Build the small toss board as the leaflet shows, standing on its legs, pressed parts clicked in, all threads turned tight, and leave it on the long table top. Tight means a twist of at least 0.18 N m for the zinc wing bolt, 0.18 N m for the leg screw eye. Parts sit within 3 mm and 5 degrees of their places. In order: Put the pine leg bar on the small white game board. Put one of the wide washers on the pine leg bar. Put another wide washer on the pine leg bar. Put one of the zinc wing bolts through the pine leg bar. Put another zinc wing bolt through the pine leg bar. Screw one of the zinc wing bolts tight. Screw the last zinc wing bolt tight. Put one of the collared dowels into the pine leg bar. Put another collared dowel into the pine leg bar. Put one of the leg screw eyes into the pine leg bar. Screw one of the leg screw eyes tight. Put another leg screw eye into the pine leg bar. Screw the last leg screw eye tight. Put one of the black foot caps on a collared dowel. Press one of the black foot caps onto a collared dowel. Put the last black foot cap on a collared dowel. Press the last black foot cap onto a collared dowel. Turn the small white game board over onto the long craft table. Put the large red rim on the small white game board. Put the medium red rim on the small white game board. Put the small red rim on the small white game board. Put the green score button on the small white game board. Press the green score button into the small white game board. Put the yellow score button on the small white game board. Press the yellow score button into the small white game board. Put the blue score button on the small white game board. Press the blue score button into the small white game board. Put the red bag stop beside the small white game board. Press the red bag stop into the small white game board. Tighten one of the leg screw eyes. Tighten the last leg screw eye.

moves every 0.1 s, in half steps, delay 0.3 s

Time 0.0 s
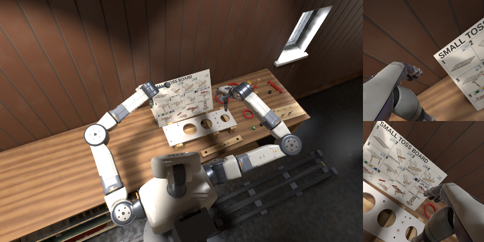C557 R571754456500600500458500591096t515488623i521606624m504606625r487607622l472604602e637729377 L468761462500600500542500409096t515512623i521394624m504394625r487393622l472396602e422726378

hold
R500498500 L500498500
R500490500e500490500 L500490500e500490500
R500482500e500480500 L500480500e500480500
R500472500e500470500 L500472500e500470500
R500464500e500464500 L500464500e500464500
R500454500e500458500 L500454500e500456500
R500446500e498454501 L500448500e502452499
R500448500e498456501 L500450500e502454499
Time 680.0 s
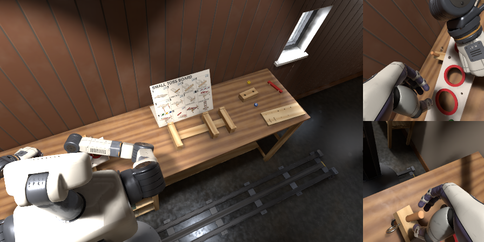C557 R393797362526595514448526418034t515522624i524571625m507571625r490540566l478539560e470753372 L349762360500600499483499402014t515468624i521438625m504438625r488438621l473436609e312735264

R541456552506562508500e578498516
R555454562507574510500e594504505
R559454567509580511500
R559454567509582511500
R556456566508582509500
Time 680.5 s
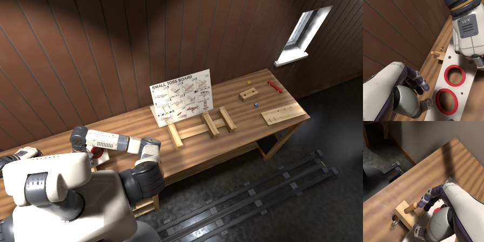C557 R397785369526596508423526442034t515522624i524571625m507571625r490540566l478539560e478750377 L349763360500600500483500402014t515468624i521438625m504438625r488438621l473436609e312735264

R559456567508582509500
R559454567508582509500
R559454567508582509500
R559456567508582509500
R559454567508582509500
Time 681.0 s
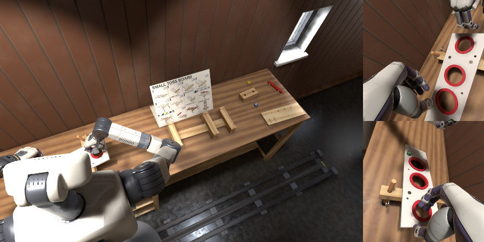C557 R413773386519598499402519511034t515522624i524571625m507571625r490540566l478539560e501750375 L349762360500600500483500402014t515468624i521438625m504438625r488438621l473436609e312735264

R557454565509580511500e520502487
R557456565510580508500
R557456565510582508500
R555456562508580509500
R544466548507564507500
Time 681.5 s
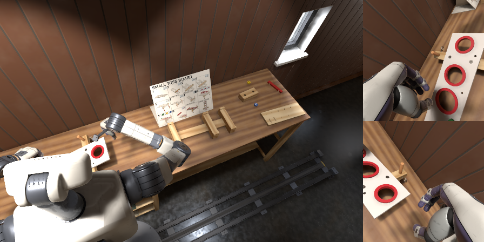C557 R428761403507600496433507574034t515522624i524571625m507571625r490540566l478539560e512750372 L349762360500600500483500402014t515468624i521438625m504438625r488438621l473436609e312735264

R529478533505544504500
R514490517503522501500
hold
R500500500499500498500
hold
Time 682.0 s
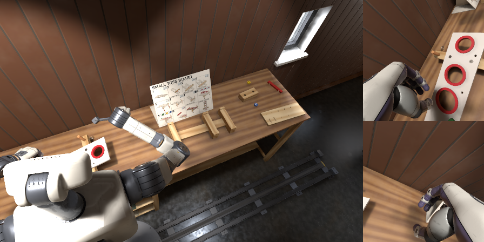C557 R439752415499600501483499598034t515522624i524571625m507571625r490540566l478539560e511750372 L349762360500600499483499402014t515468624i521438625m504438625r488438621l473436609e312735264

hold
hold
hold
hold
hold
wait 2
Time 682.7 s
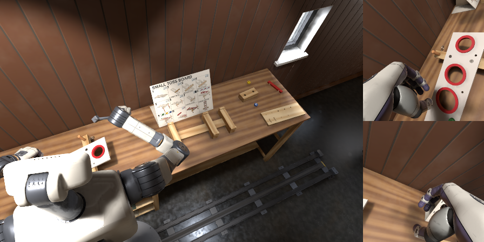C557 R439752415500600500483500599034t515522624i524571625m507571625r490540566l478539560e510750372 L349762360500600499483499402014t515468624i521438625m504438625r488438621l473436609e312735264

hold
hold
hold
hold
hold
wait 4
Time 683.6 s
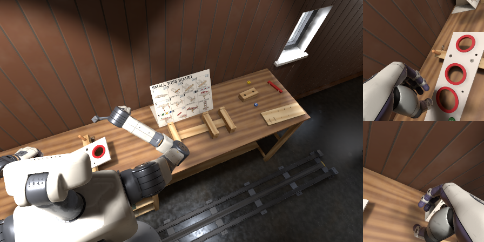C557 R439752415500600500483500599034t515522624i524571625m507571625r490540566l478539560e510750372 L349762360500600499483499402014t515468624i521438625m504438625r488438621l473436609e312735264

hold
hold
hold
hold
hold
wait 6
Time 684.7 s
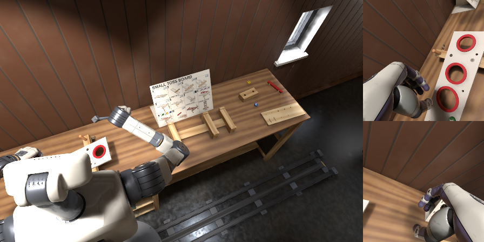C557 R439752415500600500483500599034t515522624i524571625m507571625r490540566l478539560e510750372 L349762360500600499483499402014t515468624i521438625m504438625r488438621l473436609e312735264

hold
hold
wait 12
B500498500
B499494500
B499489500
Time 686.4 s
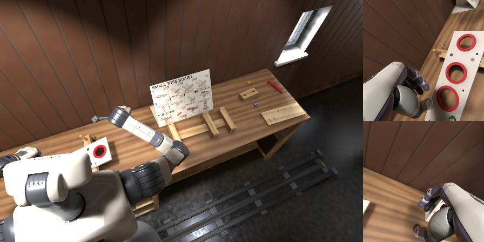C557 R439752415500600500483500599034t515522624i524571625m507571625r490540566l478539560e510750372 L349762360500600499483499402014t515468624i521438625m504438625r488438621l473436609e312735264

B501484500
B500479500
B499474500
B500470500
B500466500
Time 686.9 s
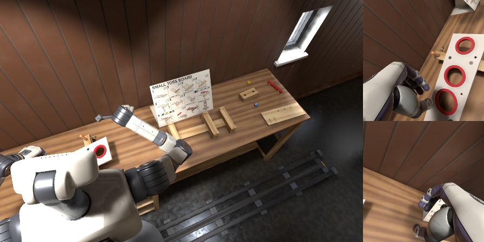C557 R444752417500600500483500599034t515522624i524571625m507571625r490540566l478539560e514750374 L354762362500600500483500402014t515468624i521438625m504438625r488438621l473436609e316735266

B500462500
B499457500
B499454500
B500451500
B500447499
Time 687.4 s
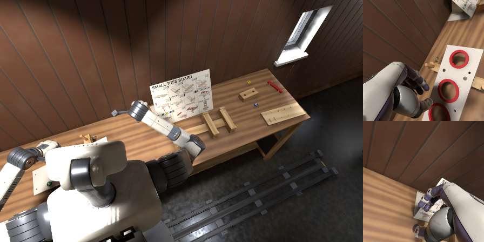C557 R461752425500600500483500599034t515522624i524571625m507571625r490540566l478539560e530750381 L371763370500600500483500402014t515468624i521438625m504438625r488438621l473436609e332735273

B499443499
B499440500
B500438500
B500435500
B499433500
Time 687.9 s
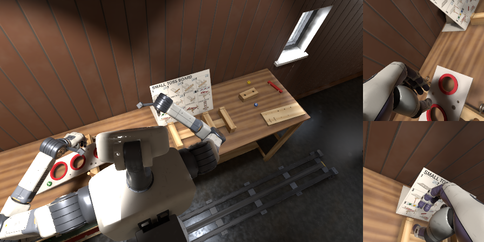C557 R487752437500600500484500599034t515522624i524571625m507571625r490540566l478539560e556750393 L397763383500600499482500402014t515468624i521438625m504438625r488438621l473436609e357735285

B499431500
B500430500
B500428500
B499428500
B499426500
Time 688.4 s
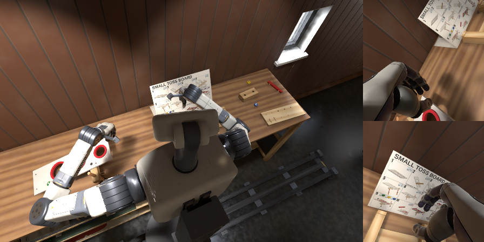C557 R521752453500600500484500599034t515522624i524571625m507571625r490540566l478539560e589750408 L431762398500600500482500402014t515468624i521438625m504438625r488438621l473436609e390735300

B500426499
B500427499
B499426500
B499428500
B500428500
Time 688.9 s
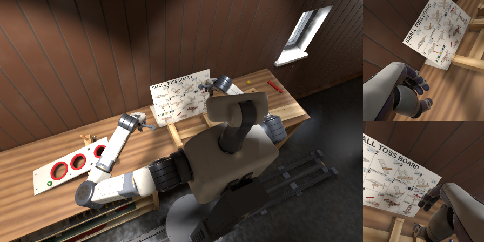C557 R558752470500600500484500599034t515522624i524571625m507571625r490540566l478539560e625750425 L468762415500600500482500402014t515468624i521438625m504438625r488438621l473436609e427735317

B500429500
B500431500
B499432500
B499434500
B500437500
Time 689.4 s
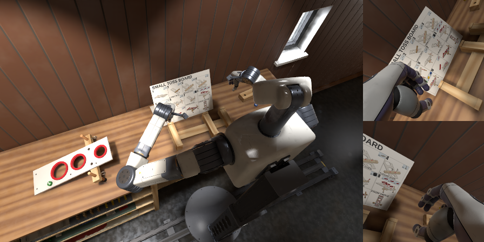C557 R594752487500600500484500599034t515522624i524571625m507571625r490540566l478539560e662750442 L504762432500600499482499402014t515468624i521438625m504438625r488438621l473436609e463735334

B500440500
B500443499
B499446499
B499448500
B500452500
